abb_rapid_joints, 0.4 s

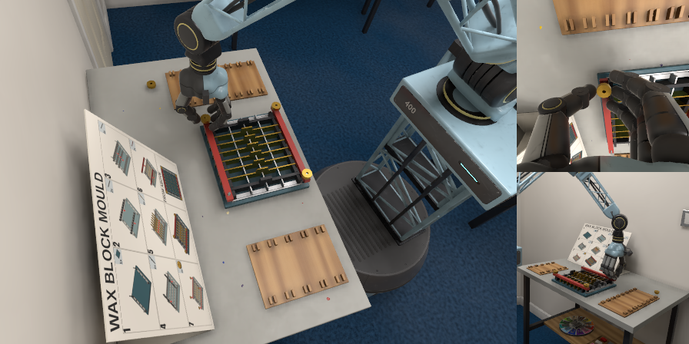R joints 0 46 -40 108 44 43 133, 611 -318 871, 0 0 -100, -95 31 0, 25, tips 0 -24 176, 30 19 177, 0 25 178, -30 18 177. Torso joints 506. Camera 836 243 1610, -32 -40 -86, -88 46 11
MoveAbsJ [-0.3,46.3,-40.5,107.9,44.0,42.7,132.7], vmax, fine, tool0;
g_MoveTo 24.9;
Set_thumb [0.0,-23.5,175.9];
Set_index [30.3,18.6,177.0];
Set_middle [0.0,24.7,178.4];
Set_ring [-30.3,18.2,177.0];
Set_torso [505.5];

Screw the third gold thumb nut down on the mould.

MoveAbsJ [6.8,42.6,-30.3,107.9,33.0,38.6,95.2], vmax, fine, tool0;
g_MoveTo 35.9;
Set_thumb [0.0,-29.5,175.9];
Set_index [30.3,25.7,178.0];
Set_middle [0.0,29.2,178.5];
Set_ring [-30.3,27.5,178.3];
